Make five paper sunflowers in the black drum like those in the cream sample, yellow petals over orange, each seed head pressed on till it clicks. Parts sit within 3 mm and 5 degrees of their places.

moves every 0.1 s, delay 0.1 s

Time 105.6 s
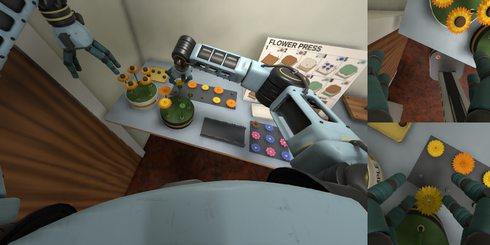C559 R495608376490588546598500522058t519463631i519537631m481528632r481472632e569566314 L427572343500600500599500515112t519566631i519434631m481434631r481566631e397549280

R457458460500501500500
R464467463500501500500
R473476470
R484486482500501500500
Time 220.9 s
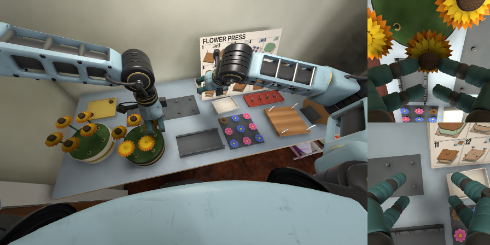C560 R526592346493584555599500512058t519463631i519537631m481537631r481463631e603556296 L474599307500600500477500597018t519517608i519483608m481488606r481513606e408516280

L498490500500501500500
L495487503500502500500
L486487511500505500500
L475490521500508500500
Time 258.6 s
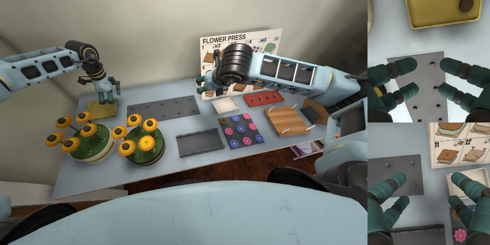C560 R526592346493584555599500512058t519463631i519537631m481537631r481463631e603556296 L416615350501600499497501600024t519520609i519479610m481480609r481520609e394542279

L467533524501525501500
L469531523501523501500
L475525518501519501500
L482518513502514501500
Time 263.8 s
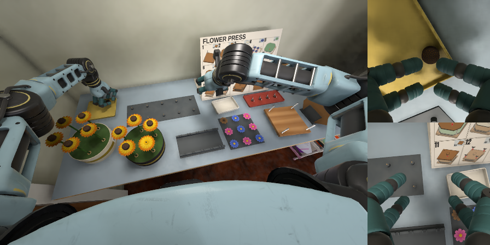C560 R526592346493584555599500512058t519463631i519537631m481537631r481463631e603556296 L396634361500600500538500593019t519518609i519483609m481483609r481517609e407559288

L501491496500514500500t500503500
L500494495500519500500i500499500
L499495494500522500500t500499500
L499496494500524500500i500501500
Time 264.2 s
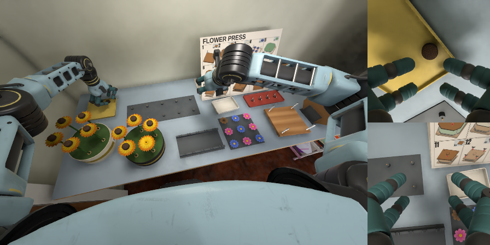C560 R526592346493584555599500512058t519463631i519537631m481537631r481463631e603556296 L396632361500600500551500586030t519523609i519477609m481478609r481522609e405557287

L499496494500525500500
L499496494500525500500
L500496495500525500500
L500497494500525500500
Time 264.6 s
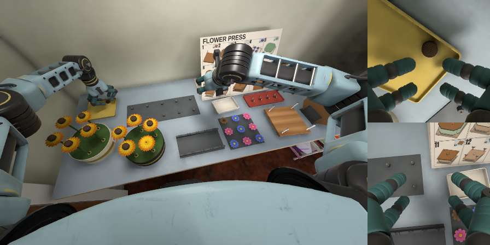C560 R526592346493584555599500512058t519463631i519537631m481537631r481463631e603556296 L396631359500600500573500569028t519522609i519478609m481478609r481522609e402556285

L499497494500525500500
L499497495500525500500
L498497496500525500500e500496501
L497498497500525500500e502497503
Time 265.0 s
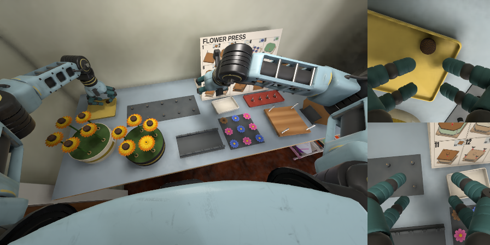C560 R526592346493584555599500512058t519463631i519537631m481537631r481463631e603556296 L395630358500600500589500546028t519522609i519478609m481478609r481522609e400555284

L495499498500525500500
L494499499500525500500
L494500499500525500500
L494500500500524500500
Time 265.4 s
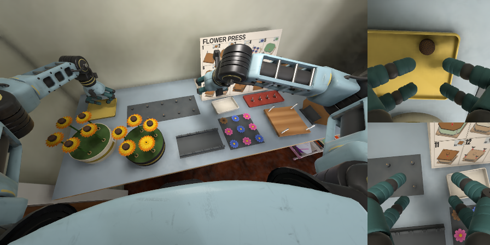C560 R526593346493584555599500512058t519463631i519537631m481537631r481463631e603556296 L394630358500600500598500519028t519522609i519478609m481478609r481522609e400554284

L494500500500523500500
L495500500500519500500
L497500499500514500500
hold
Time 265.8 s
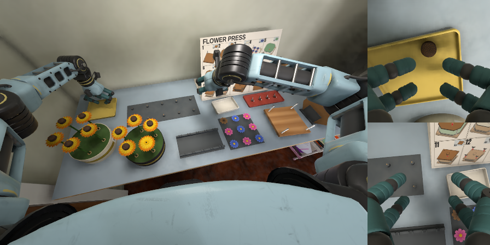C560 R526593346493584555599500512058t519463631i519537631m481537631r481463631e603556296 L392631359500600500600500495028t519522609i519478609m481478609r481522609e401556284

hold
hold
hold
hold
L500504499
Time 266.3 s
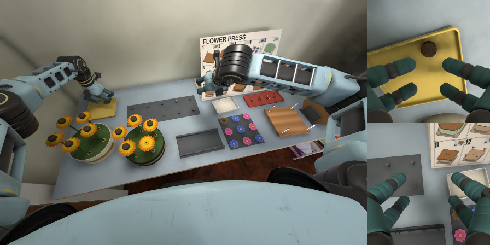C560 R526593346493584555599500512058t519463631i519537631m481537631r481463631e603556296 L392631358500600500600500491028t519522609i519478609m481478609r481522609e401556284

L500508499
L500513500500501500500
L500515500
L501516499
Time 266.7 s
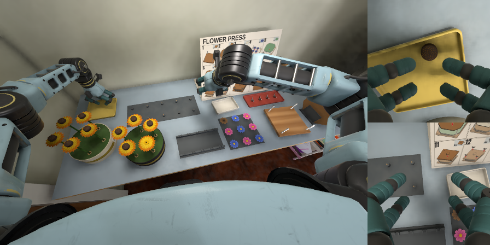C560 R526593346493584555599500512058t519463631i519537631m481537631r481463631e603556296 L391634359500600500600500490028t519522609i519478609m481478609r481522609e402557285

L501515499
L500512498
L501510498
L501506498
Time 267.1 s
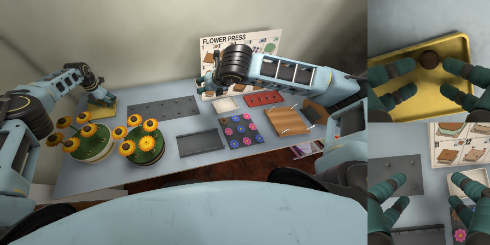C560 R526593346493584555599500512058t519463631i519537631m481537631r481463631e603556296 L391638359500600500599500490028t519522609i519478609m481478609r481522609e405561286

hold
hold
hold
L500502498t500495500i500505500m500505500r500495500
L500503498500499501500
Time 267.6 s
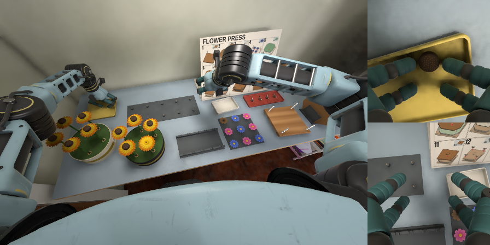C560 R526593346493584555599500512058t519463631i519537631m481537631r481463631e603556296 L391639359500600500599500490028t519522609i519478609m481478609r481522609e406562287

hold
hold
Lt500499499i500502499m500501499r500499499
L500503498499500500500t500498499i500504498m500503498r500497498
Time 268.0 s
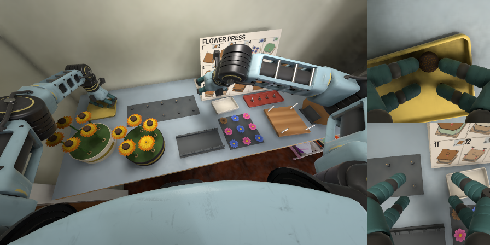C560 R526593346493584555599500512058t519463631i519537631m481537631r481463631e603556296 L391640359499600500600501491020t519518608i519482609m481483608r481517608e406562287

Li500505497m500504498
Lt500497499i500505498m500504498r500496498
hold
hold
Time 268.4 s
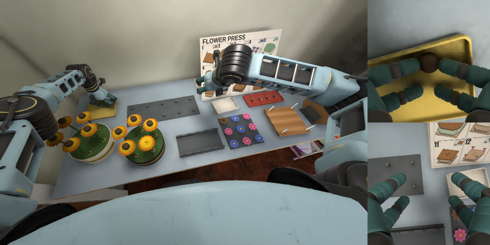C560 R526593347493584555599500512058t519463631i519537631m481537631r481463631e603556296 L391640359499600500600501491018t519517607i519483607m481486606r481514606e407562287

L500499498
L501495498
L502487497500499500500
L506477494500498500500
L515468488500495500500t500496499i500506498m500501500r500499500
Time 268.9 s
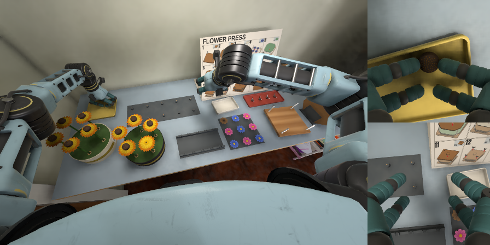C560 R526593346493584554599500512058t519463631i519537631m481537631r481463631e603556296 L392638359499600500600501491018t519517608i519483608m481487606r481513606e406561287

L526462481500491500500
L536459474500486499500
L544456469500483499500
L547455467500482499500
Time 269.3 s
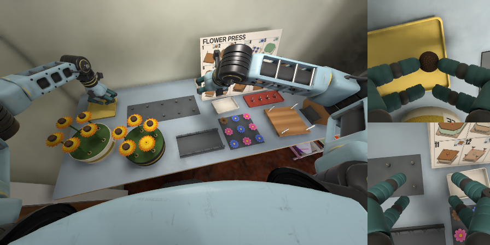C560 R526593346493584555599500512058t519463631i519537631m481537631r481463631e603556296 L400627354499600500600501501018t519517609i519483609m481488606r481512606e396552281

L549455466499482499500
L549455466499481499500
L549455466499481499500
L549455466499481499500
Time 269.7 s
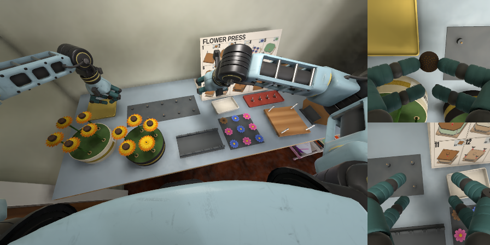C560 R526593346493584555599500512058t519463631i519537631m481537631r481463631e603556296 L415612344499600501598500521018t519517609i519483609m481488606r481512606e389543273

L549455466498481499500e501477495
L549457465498481499500
L549461463498481499500
L549470459499482499500
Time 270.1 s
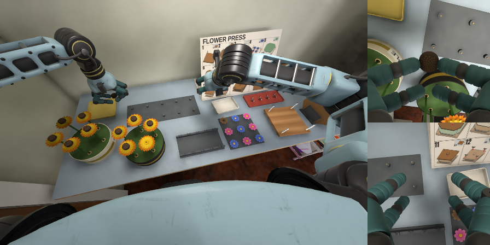C560 R526593346493584554599500512058t519463631i519537631m481537631r481463631e603556296 L430599333500600501591500541018t519517609i519483609m481488606r481512606e387536270

L548481454499483500500
L548492449499484500500
L548498446499484500500e506489502
L548503444499484499500e509489505
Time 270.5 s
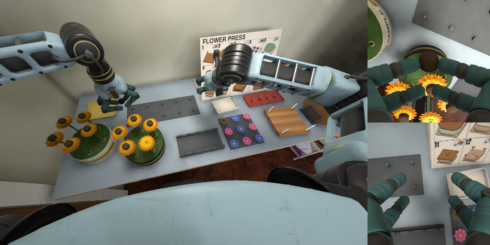C560 R526593346493584554599500512058t519463631i519537631m481537631r481463631e603556296 L446593319499600501582500557018t519517609i519483609m481488606r481512606e388531269

L548504443499484499500e512488508
L548505442499484499500e516488512
L547505442499484499500e521487516
L546505443499485499500i500507496e526486519
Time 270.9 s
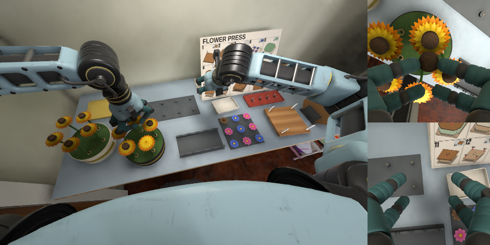C560 R526592346493584554599500512058t519463631i519537631m481537631r481463631e603556296 L461594302499600501571500571018t519517609i519483609m481488606r481512606e391527271

L544504447498486499500e530485520
L536504456499488499500
L526503468499491499500
L515502480
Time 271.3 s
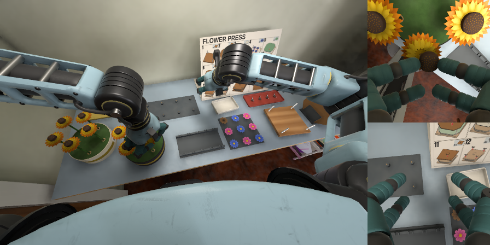C560 R526593347493584554599500512058t519463631i519537631m481537631r481463631e603556296 L474595286499600501559500580017t519517609i519483609m481488606r481512606e400522277

hold
L503500495
hold
hold
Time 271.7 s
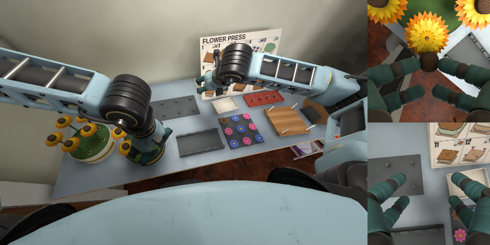C560 R526592347493584555599500512058t519463631i519537631m481537631r481463631e603556296 L476595283500600500557500582017t519517609i519483609m481488606r481512606e403520278

hold
hold
hold
L499500500
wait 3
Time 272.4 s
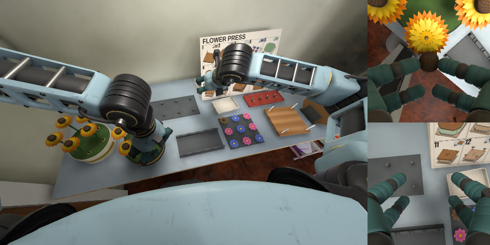C560 R526592347493584555599500512058t519463631i519537631m481537631r481463631e603556296 L477596283500600500557500582017t519517609i519483609m481488606r481512606e403521279

L495500501500499500500
L491500503
L488501505
L487501505
L489501504
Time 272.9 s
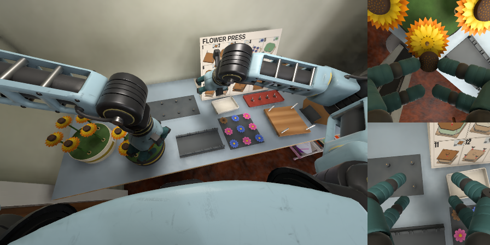C560 R526592347493584555599500512058t519463631i519537631m481537631r481463631e603556296 L474596284500600500556500583017t519517609i519483609m481488606r481512606e401521277

L493502503
L496503501
L498505500
L499507499
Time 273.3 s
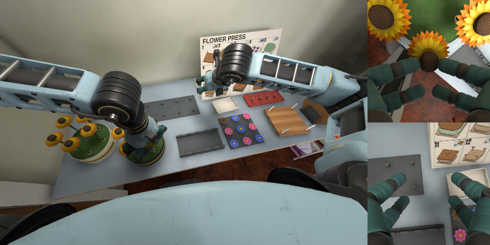C560 R526592347493584555599500512058t519463631i519537631m481537631r481463631e603556296 L472596285500600500556500583017t519517609i519483609m481488606r481512606e398523276

L500508499
L500507500
L501505500
L501503501
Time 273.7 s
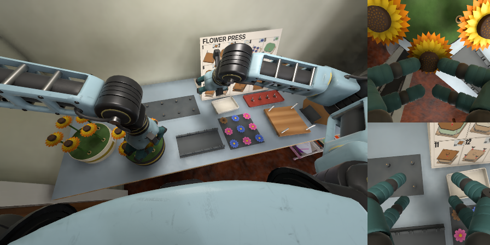C560 R526592347493584555599500512058t519463631i519537631m481537631r481463631e603556296 L472599285500600500556500583017t519517609i519483609m481488606r481512606e399523277

L502502501
L501500500
hold
hold
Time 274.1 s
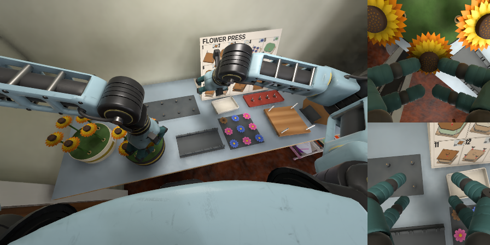C560 R526592347493584555599500512058t519463631i519537631m481537631r481463631e603556296 L472599286500600500556500583017t519517609i519484609m481488606r481512606e399524277

hold
Lt500498499i500503498
Lt500500499i500500499
Lt500502500i500498500m500498500r500502500
Lt500503500i500497500m500497500r500503500
Lm500497500r500503500
hold
L500497499m500497501r500504501
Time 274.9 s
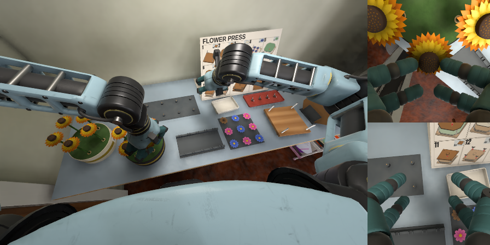C560 R526592347493584555599500512058t519463631i519537631m481537631r481463631e603556296 L472599286500600500556500583023t519520609i519480609m481485606r481514606e399524277

L500493499m500496502r500504502
L500490499r500504502
L500487499m500497502r500503502
L499489499r500502502
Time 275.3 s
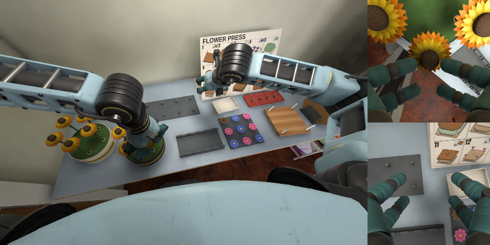C560 R526592347493584555599500512058t519463631i519537631m481537631r481463631e603556296 L472597286500600500556500583024t519520609i519480609m481482608r481518607e399523277

Lm500498501
L500496499
hold
hold
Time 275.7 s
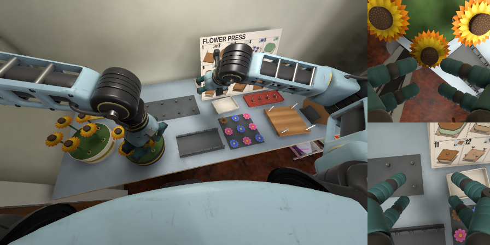C560 R526592347493584555599500512058t519463631i519537631m481537631r481463631e603556296 L472595286500600500556500583024t519520609i519480609m481480609r481520609e398522276

hold
L500501499t500495500i500505500m500505500r500495500
hold
Lr500495500
L500501499t500495500i500505500m500505500r500495500
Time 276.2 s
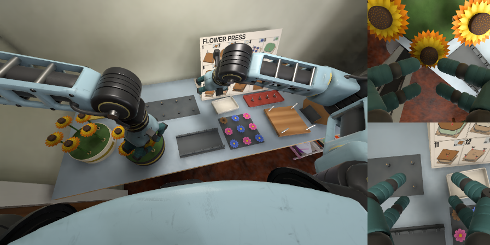C560 R526592347493584555599500512058t519463631i519537631m481537631r481463631e603556296 L472595286500600500556500583016t519516609i519483609m481484609r481516609e399522276

L500501499t500495500i500505500m500505500r500495500
L500502499r500495500
Lt500495500i500505500m500505500r500495500
L500502499t500495500i500505500m500505500r500495500
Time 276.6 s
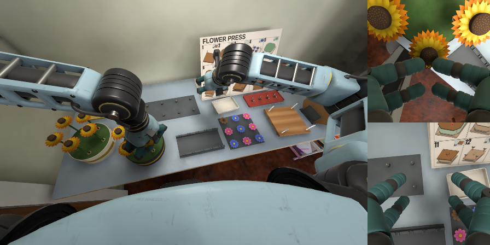C560 R526592347493584555599500512058t519463631i519537631m481537631r481463631e603556296 L472595286500600500556500583007t519511609i519488609m481488609r481511609e399522276

L500503499r500495500
L500506499t500495500i500505500m500505500r500495500
L500508499t500499500i500501500m500501500r500499500
L500510499t500498499i500503498m500503498r500497497
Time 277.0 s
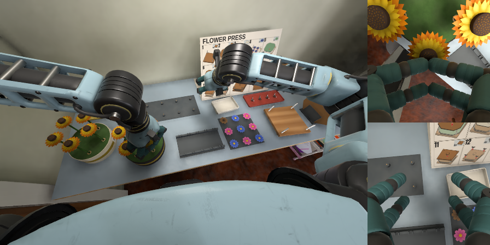C560 R526592347493584555599500512058t519463631i519537631m481537631r481463631e603556296 L472596286500600500556500583000t519506608i519493608m481493609r481506610e399523277

L499510499t500497498i500505497m500505496r500494495
L499510499m500506496
hold
L499505499r500495497
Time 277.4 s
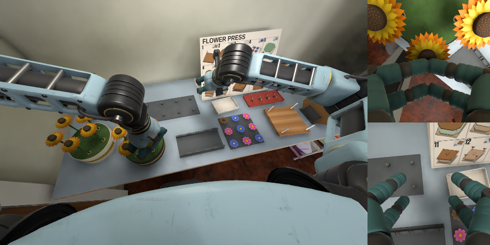C560 R526593347493584555599500512058t519463631i519537631m481537631r481463631e603556297 L472598286500600500556500583000t519505606i519494606m481494608r481505608e399524278

L499500499
L499492499
L499479499
L499468499e496487489
